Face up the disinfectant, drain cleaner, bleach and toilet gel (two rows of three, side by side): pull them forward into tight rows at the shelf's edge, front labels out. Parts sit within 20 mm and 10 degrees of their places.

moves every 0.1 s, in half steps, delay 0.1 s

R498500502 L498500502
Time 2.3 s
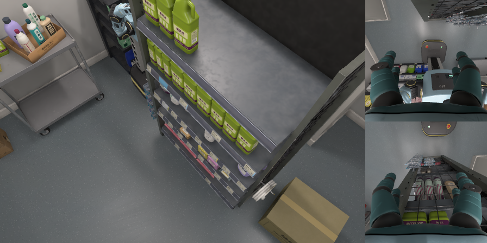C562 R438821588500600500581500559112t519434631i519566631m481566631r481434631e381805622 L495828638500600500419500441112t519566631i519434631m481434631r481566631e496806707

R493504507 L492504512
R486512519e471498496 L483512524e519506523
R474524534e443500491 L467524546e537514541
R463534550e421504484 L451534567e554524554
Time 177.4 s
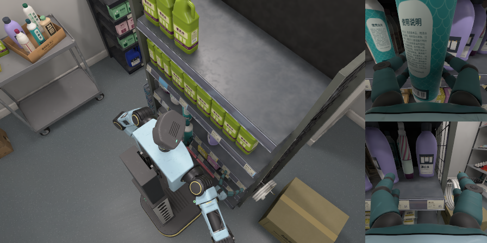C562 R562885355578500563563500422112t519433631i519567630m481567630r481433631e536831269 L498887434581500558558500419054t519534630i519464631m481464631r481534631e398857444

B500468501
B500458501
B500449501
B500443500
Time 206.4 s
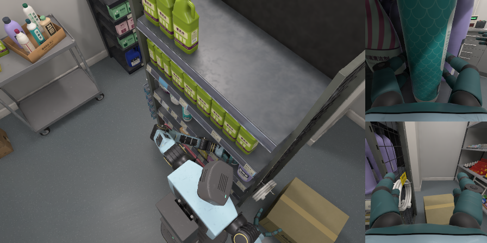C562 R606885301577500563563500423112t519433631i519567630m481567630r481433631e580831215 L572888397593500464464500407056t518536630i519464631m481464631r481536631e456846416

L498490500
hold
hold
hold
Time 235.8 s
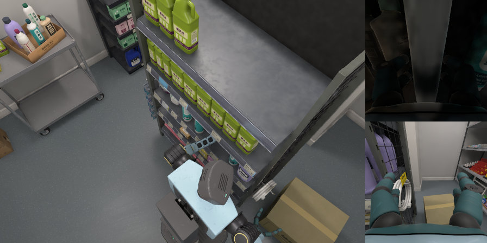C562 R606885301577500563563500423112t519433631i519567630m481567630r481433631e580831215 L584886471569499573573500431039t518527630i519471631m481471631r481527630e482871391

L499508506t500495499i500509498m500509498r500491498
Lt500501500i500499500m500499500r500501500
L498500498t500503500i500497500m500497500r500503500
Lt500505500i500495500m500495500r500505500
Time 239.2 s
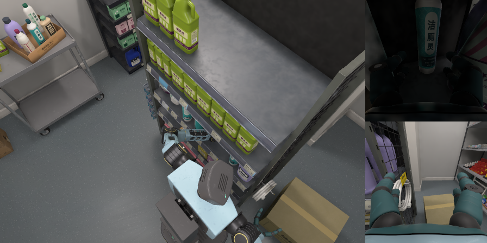C562 R606885301577500563563500423112t519433631i519567630m481567630r481433631e580831215 L590888447597500525525500403075t518546630i519454631m481454631r481546631e470855414

hold
hold
L511500502
L526500505500502500500
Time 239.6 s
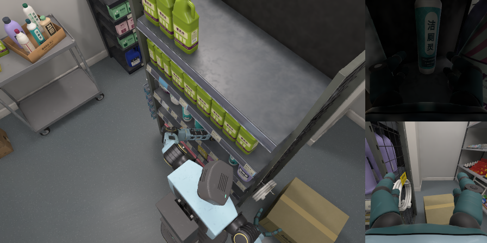C562 R606885301577500563563500423112t519433631i519567630m481567630r481433631e580831215 L590888447597500525525500403075t518546630i519454631m481454631r481546631e471854415

L548498513
L565498519
L580498522
L586498521
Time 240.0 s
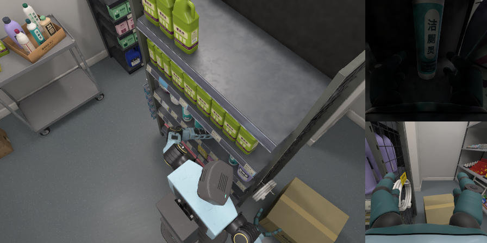C562 R606885301577500563563500423112t519433631i519567630m481567630r481433631e580831215 L598888449597500524524500403075t518546630i519454631m481454631r481546631e478854416

L581498518
L573498516
L558498513
L543498511
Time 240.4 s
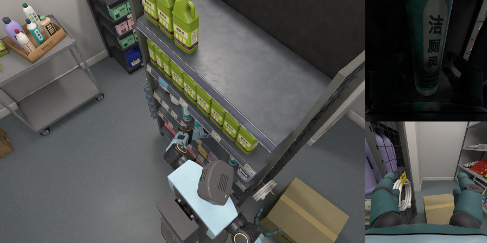C562 R606885301577500563563500423112t519433631i519567630m481567630r481433631e580831215 L611888452597500524524500403075t518546630i519454631m481454631r481546631e492853416

L526498507
hold
hold
Lt500493500i500506500m500506500r500493500
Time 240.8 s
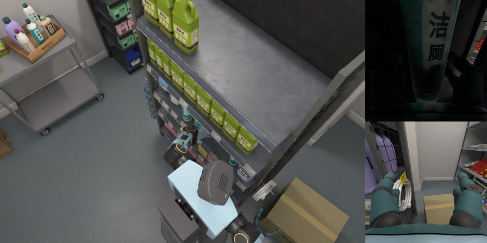C562 R606885301577500563563500423112t519433631i519567630m481567630r481433631e580831215 L616888453597500524524500403075t518546630i519454631m481454631r481546631e500852415

Lt500486500i500512500m500512500r500487500
Li500512500m500512500r500487500
Lt500500501i500511500m500511500r500494500
Lt500493500i500512499m500511499r500488499
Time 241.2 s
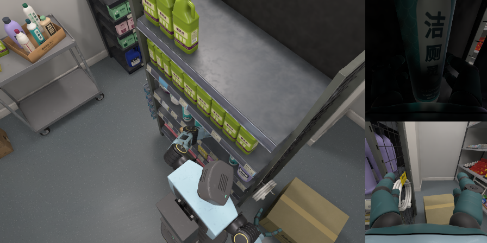C562 R606885301577500563563500423112t519433631i519567630m481567630r481433631e580831215 L616888453597500524524500403058t518537631i519462631m481463631r481537631e500852415

Lt500483497i500525495m500524495r500474495
L496498501t500473493i500533490m500533490r500462489
L496494501t500475494i500533490
L496490501i500533490
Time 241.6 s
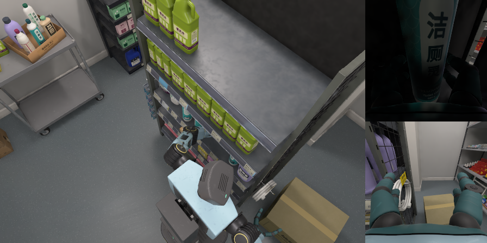C562 R606885301577500563563500423112t519433631i519567630m481567630r481433631e580831215 L616888453597500524524500403055t518536631i519465631m481465631r481536631e500852415

L496488501
hold
hold
hold
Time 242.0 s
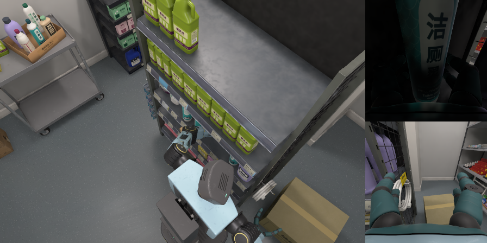C562 R606885301577500563563500423112t519433631i519567630m481567630r481433631e580831215 L616887454597501524524500403055t518536631i519465631m481465631r481536631e499852415

hold
hold
L485494495500498500500
L466496493
L440496488500496498500
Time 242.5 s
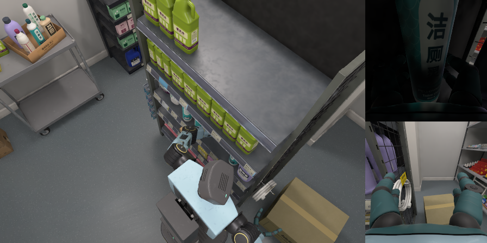C562 R606885301577500563563500423112t519433631i519567630m481567630r481433631e580831215 L616887454597500524524500403055t518536631i519465631m481465631r481536631e498852415

L419494482502494498500
L399494468500492498500
L388492454502490500500
L390494441502488500500
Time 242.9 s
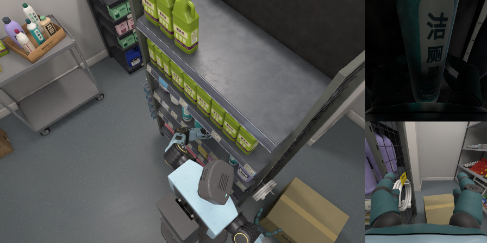C562 R606885301577500563563500423112t519433631i519567630m481567630r481433631e580831215 L605887451596500527527499404055t518536631i519465631m481465631r481536631e485856414

L397492437502488500500e391532435
L412492441502488498500
L428494448502490498500
L444496458
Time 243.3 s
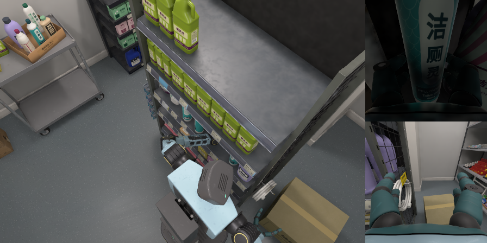C562 R606885301577500563563500423112t519433631i519567630m481567630r481433631e580831215 L588887442594501533533500406055t518536631i519465631m481465631r481536631e466862404

L459498468500494498500
L475502479
L487510488t500482497i500526494m500525494r500473494
Lt500494499i500509499m500509499r500490499
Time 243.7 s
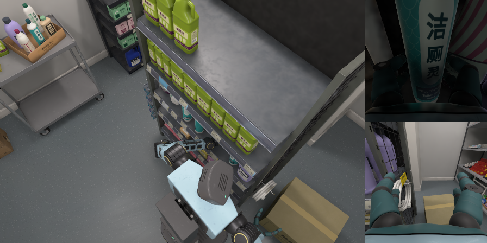C562 R606885301577500563563500423112t519433631i519567630m481567630r481433631e580831215 L580887437593500537537500407055t518536631i519465631m481465631r481536631e459863398

Lt500501500i500499500m500499500r500501500
Lt500503500i500497500m500497500r500503500
Lt500505500i500495500m500495500r500505500
L496500499t500512500i500488500m500487500r500512500
